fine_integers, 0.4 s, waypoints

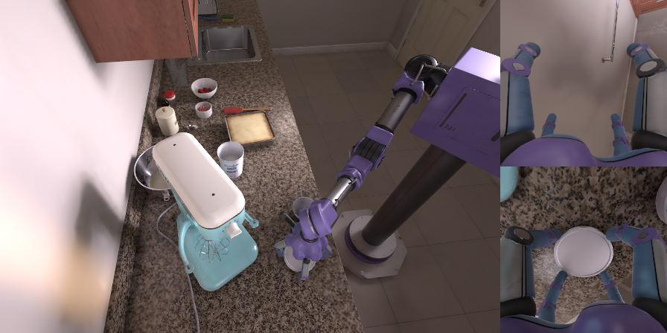R 767 -197 942, 0 0 -100, -65 76 0, 115, tips 0 -68 179, 68 0 179, 0 67 179, -67 0 179. L 412 651 1506, 60 30 -74, 13 -95 -28, 195, tips 0 110 179, 110 0 179, 0 -110 179, -110 0 179. Camera 1136 -97 1900, -44 -42 -79, -70 72 0
76653,-19656,94248,-10818,29488,56,11528,0,-6833,17889,6779,21,17855,-32,6655,17886,-6680,-6,17868,41218,65143,150596,-26725,-379,-9188,19540,0,10978,17881,10986,1,17877,-1,-10986,17877,-10986,-3,17877

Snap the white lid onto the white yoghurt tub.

74473,-28577,102668,-9735,28964,-646,10040,0,-6291,17847,5848,42,17759,-34,5722,17812,-5681,-52,17793,41220,65149,150593,-26724,-380,-9185,19540,0,10979,17881,10987,1,17877,-1,-10987,17877,-10987,-3,17877
